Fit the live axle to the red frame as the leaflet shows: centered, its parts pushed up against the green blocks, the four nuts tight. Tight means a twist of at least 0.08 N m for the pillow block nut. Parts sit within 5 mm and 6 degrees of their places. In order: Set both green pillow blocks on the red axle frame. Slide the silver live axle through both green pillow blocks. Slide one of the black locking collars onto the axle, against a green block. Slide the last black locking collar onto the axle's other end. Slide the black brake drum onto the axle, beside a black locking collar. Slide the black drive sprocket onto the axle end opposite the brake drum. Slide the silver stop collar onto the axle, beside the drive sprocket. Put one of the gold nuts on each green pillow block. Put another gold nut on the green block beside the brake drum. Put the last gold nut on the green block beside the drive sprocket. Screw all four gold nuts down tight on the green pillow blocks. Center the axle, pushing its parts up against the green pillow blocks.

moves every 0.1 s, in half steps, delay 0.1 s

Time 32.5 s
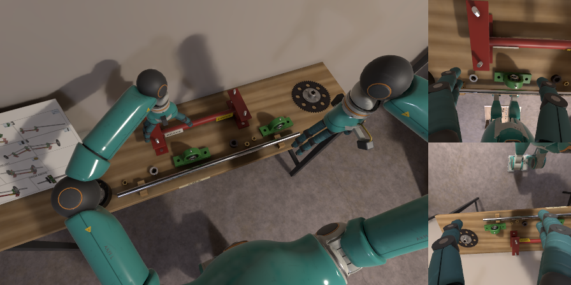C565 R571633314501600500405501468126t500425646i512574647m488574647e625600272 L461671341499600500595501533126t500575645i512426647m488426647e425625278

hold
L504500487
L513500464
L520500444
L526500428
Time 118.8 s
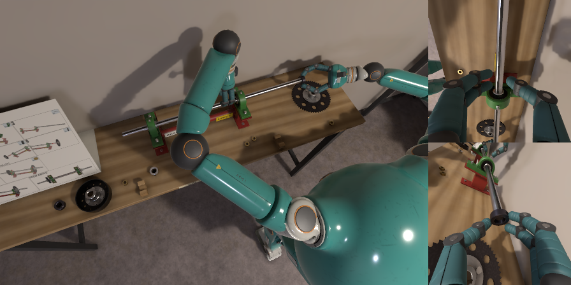C565 R589682402404529507488440579025t500478646i512522647m488517645e715671370 L508673374500600500466500594019t500518642i512482644m488482645e485629305

R480498492e488496511 L503546501t500506503i500495502m500495502
R486498494e490500507 L500526500
hold
R499500498t500505499m500499500 L500500500
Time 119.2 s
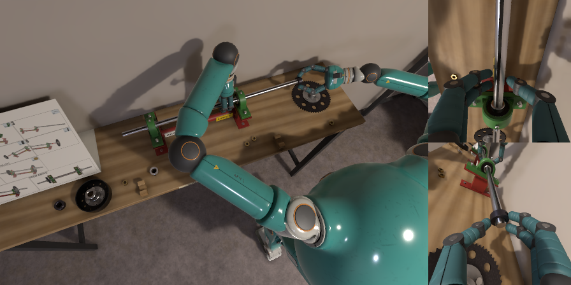C565 R586682400405529507488440579025t500477646i512522647m488518646e713671372 L507681374500600500466500594026t500522645i512479646m488479646e483632304

Lt500500501
Lt500495498i500503499m500504499
Lt500498500i500502500m500502500
Lt500494498i500504499m500505499
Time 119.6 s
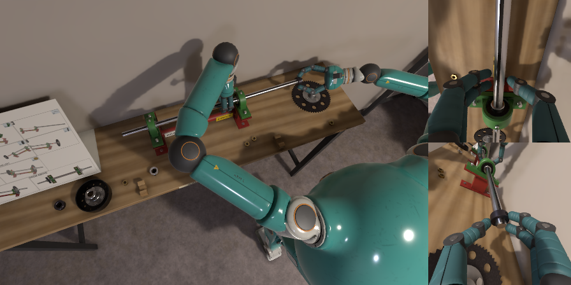C565 R586682400404529507488440579025t500478646i512522647m488517645e713671372 L508681374500600500466500594024t500520645i512479646m488479646e483632304

Lt500501501i500501501m500500501
hold
hold
hold
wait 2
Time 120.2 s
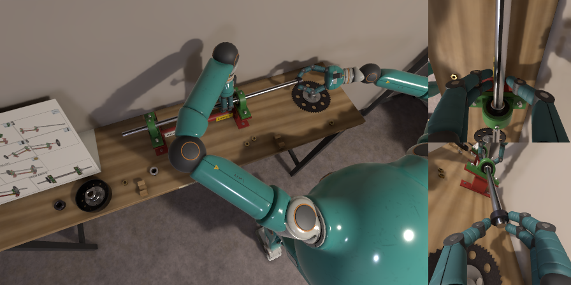C565 R586682400404529507488440579025t500478646i512522647m488517645e713671372 L508681374500600500466500594023t500520646i512481647m488480647e483632304

R498500501 Lt500497499i500503499m500503499
R493500499 Lt500489496i500509497m500509497
R478500493 Lt500496499i500503499m500504499
R461500486 Lt500489496i500509497m500509497
R447500480 Lt500484493i500513495m500513495
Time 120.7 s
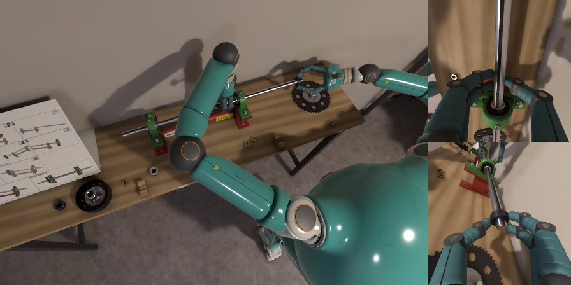C565 R583682399405529507488440579025t500478646i512522647m488517645e710671374 L508681374500600500466500594016t500516644i512483646m488483646e483632305

R438500476
R435500475 Lt500485494
R435502475 Lt500487495i500512496m500512496
R436502477 Lm500511496
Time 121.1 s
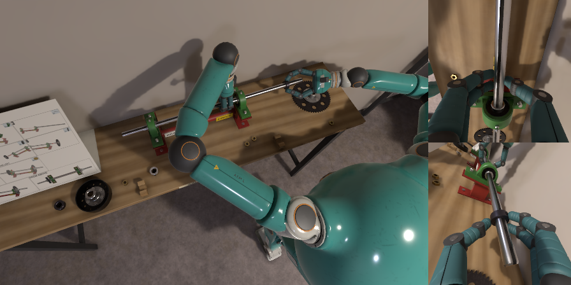C565 R571682395405529507488440579025t500478646i512522647m488517645e702672379 L508681374500600500466500594013t500515644i512484646m488484646e483632305

R436502477 Lt500488495i500511496
R436502477 Lm500510496
R436502477497498499500t500505498i500492498 Lt500489496i500509497m500509497
R436502477t500506498i500491498m500499500 Lt500490496
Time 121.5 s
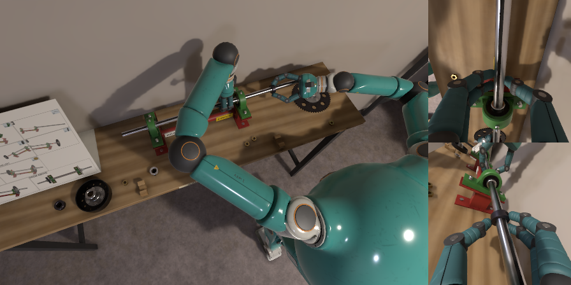C565 R556682390404529507488440579024t500478646i512523647m488517645e684681385 L508681374500600500466500594014t500515644i512484646m488484646e483632305

R433502476500500500500t500505499 Lm500508497
R433502476t500505498i500490497 Lt500491496i500508497
R439502478t500506498i500489497m500498499
R450502483t500507497 Lt500491497m500508498
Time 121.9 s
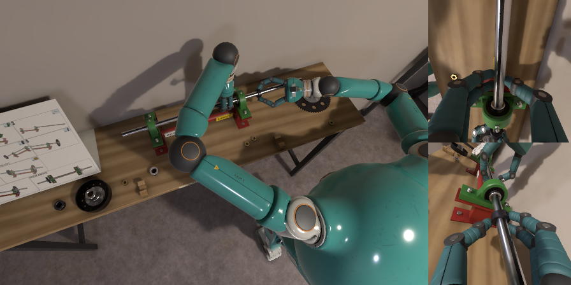C565 R544682385404529507488441579023t500479646i512523647m488516645e672685386 L508681374500600500466500594014t500515644i512484646m488484646e483632305

R461502486t500508497i500488496m500497499
R472502490i500487496
R480502492t500508498
R489502497
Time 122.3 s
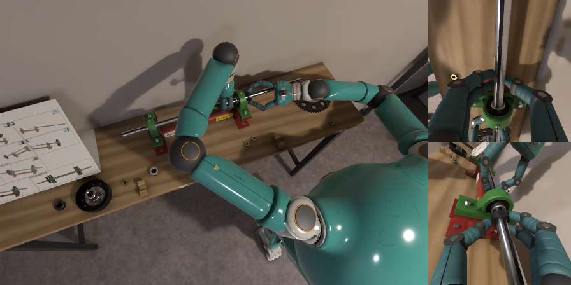C565 R535682382404529507488441580022t500480645i512523647m488515645e663687386 L508681374500600500466500594014t500516645i512484646m488484646e483632304

Lt500493497i500506498m500506498
Rt500507498i500488497
Lt500494498i500505498m500505498
hold
Ri500487496
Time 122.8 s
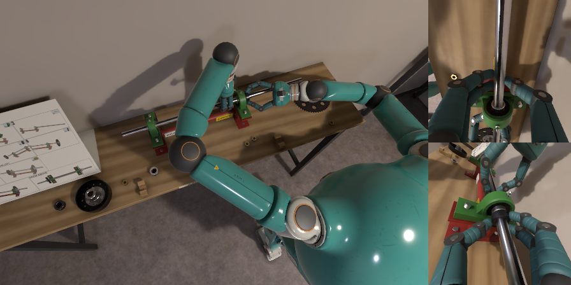C565 R534682381404529507488440579022t500480645i512523647m488515645e661688386 L508681374500600500466500594015t500516645i512484646m488484646e483632304

hold
L498502501
Lt500492497i500506498m500506498
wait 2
Rt500503499i500493498m500499499 Lt500496499i500503499m500503499
Rt500499500i500499500m500501500 Lt500501500i500501500m500501500
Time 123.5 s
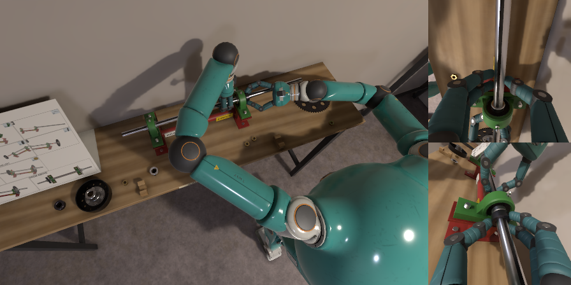C565 R534682381404529507488440579022t500480645i512523647m488515645e661688386 L508681374500600500466500594014t500516645i512484646m488484646e483632304

Rt500498500i500501500m500502500 Lt500502500i500498500m500498500
Rt500497500i500502500m500503500 Lt500503500i500497500m500497500
Rt500495500i500503499m500504500 Lt500503500i500497500m500497500
Rt500492501i500505500m500508501 Lt500502500
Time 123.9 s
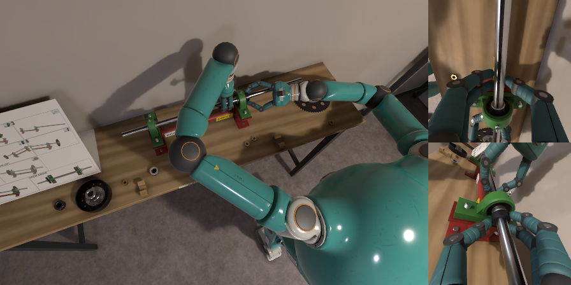C565 R534682381404529507488441580025t500479644i512526647m488517645e661688386 L507681374500600500466500594019t500518645i512482646m488482646e483632304

Rt500491501i500504500m500508501 Lt500502500m500498500
Rt500490502i500501500m500507501 Lt500502500i500499500
Rt500490502i500499500 Li500499500
Rt500491502 Lm500499500
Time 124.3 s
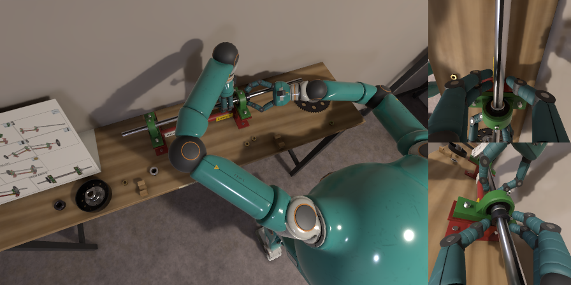C565 R534682382405529507488441580036t500474645i512529647m488525646e662688386 L508681374500600500466500594024t500521645i512480646m488480646e483632305

R507496496t500486501i500504500m500508501 L500488500t500508500i500492500m500492500
R524488494t500485501i500505500e525486505 L500468500
R533482494508498498500m500506500e533474507 L500448500
R529480496520492494500t500501500e528460510 L502434499
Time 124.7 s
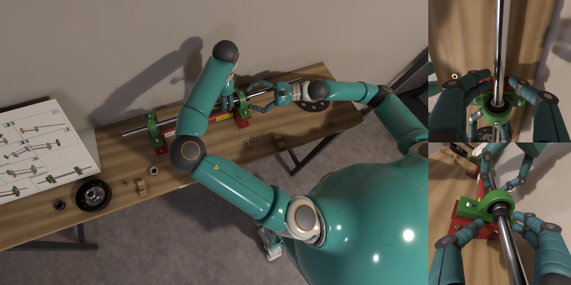C565 R536681381405529507488441579052t500462646i512531647m488531647e664686387 L507678374500600500466500594034t500526645i512475646m488475646e483631305

R520480494528488490500t500506500 L502434499
R515480494533486490500 L500450500
R513480495533486490500 L498468501
R515480494533484490500 L500486500
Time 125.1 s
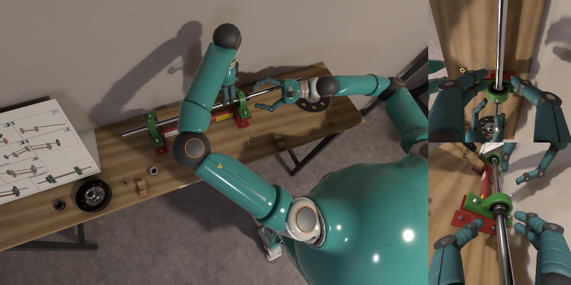C565 R541677380406533506479428566052t500464646i512533647m488533646e668677389 L507665374500600500466500594040t500529645i512472646m488472646e486627306

R514478493533484490500
R512476494533484490500
R512476496533482490500
R511476499533482490500
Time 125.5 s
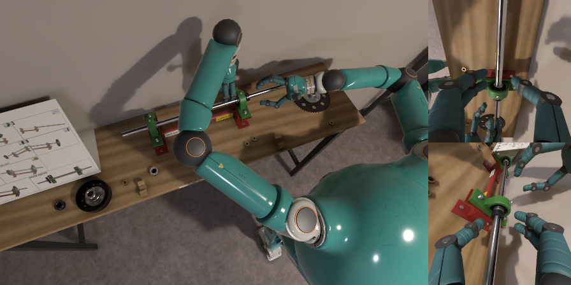C565 R544673378408539504466416543051t500465646i512533647m488533646e671666390 L508663374500600500466500594040t500529645i512472646m488472646e486626306

R509476500533482490500
R508476498533482490500
R506478499531482491500
R507478501531480491500
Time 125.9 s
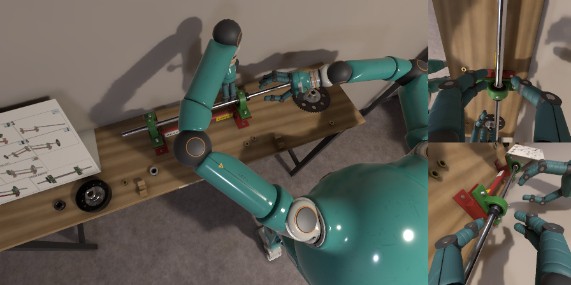C565 R547668378411546502454412513051t500465646i512533647m488533646e672654390 L508663374500600500466500594040t500529645i512472646m488472646e486626306

R507476501531480491500
R505474502531480491500
R504480503524484494500
R503490501
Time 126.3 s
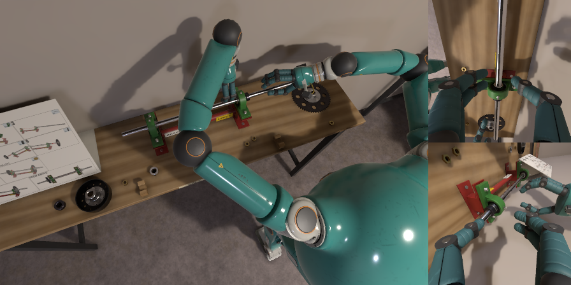C565 R548664378414551500449415489051t500465646i512533647m488533646e671649390 L508663374500600500466500594040t500529645i512472646m488472646e486626306

hold
R500500500500498500500
hold
R500500500500500500500
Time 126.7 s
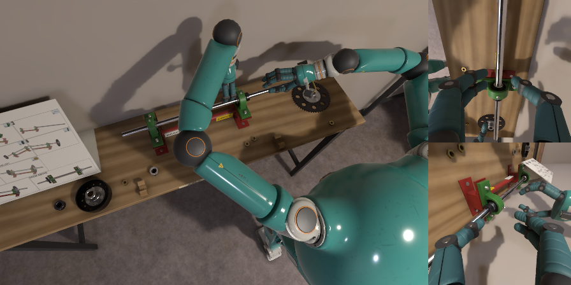C565 R549662378415552499449416482051t500465646i512533647m488533646e671649389 L508663374500600500466500594040t500529645i512472646m488472646e486626306

B500501500
B500502500
B500504500
B500507500
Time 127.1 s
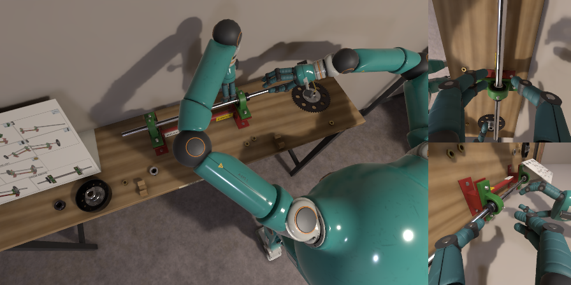C565 R548662378415552500449416482051t500465646i512533647m488533646e671649389 L507663374500600500466500594040t500529645i512472646m488472646e486626306

B500510500
B500512500
B500514500
B499516500
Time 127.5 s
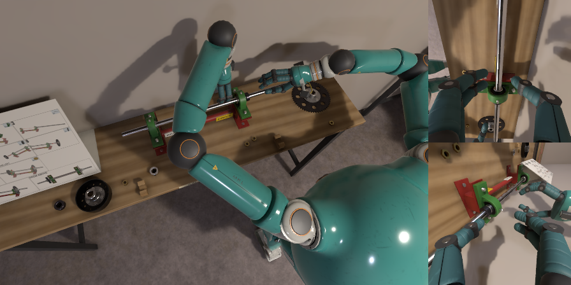C565 R544662377415552500449416482051t500465646i512533647m488533646e666649387 L503663373500600500466500594040t500529645i512472646m488472646e481626304

B499518500
B500520500
B500522500
R498502501 B499524501
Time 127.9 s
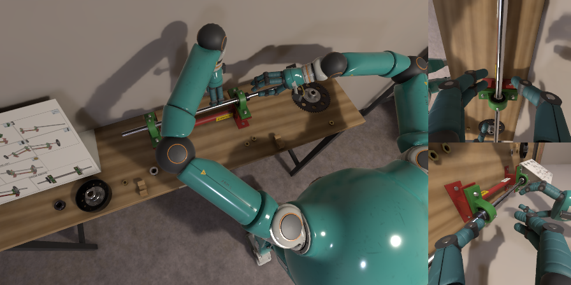C565 R538662374415552500449416482051t500465646i512533647m488533646e660649385 L497663370500600500466500594040t500529645i512472646m488472646e475626302

B499526501
B500527500
B500529500
B499531500
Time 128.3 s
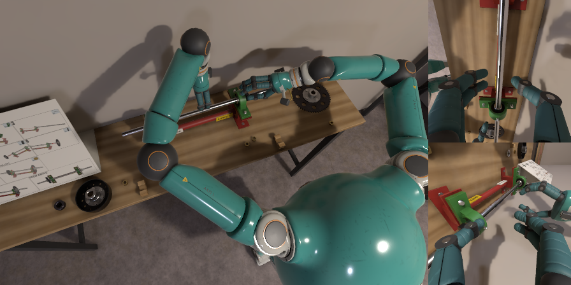C565 R527662370415552500449416482051t500465646i512533647m488533646e650649381 L486663366500600500466500594040t500529645i512472646m488472646e465626298

B499533500
B499534500
B499535500
B500536501
